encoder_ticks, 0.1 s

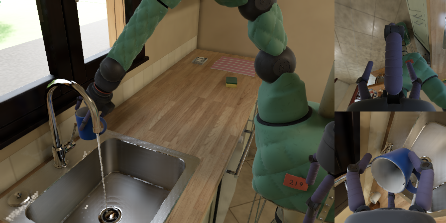R joints 62 6 34 88 -81 21 -44, 253 -745 1095, 2 -53 -85, -79 52 -34, 88. L joints -29 32 4 95 -20 61 41, 495 -30 1252, 0 0 -100, 0 -100 0, 102. Torso joints 416. Camera 901 -133 1611, -79 -37 -49, -43 90 2
2759,2112,2434,3045,1131,2284,1543,88,1720,2415,2089,3129,1818,2737,2510,102,416

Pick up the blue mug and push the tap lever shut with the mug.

2758,2113,2432,3044,1134,2283,1540,55,1720,2415,2089,3129,1819,2737,2510,102,416
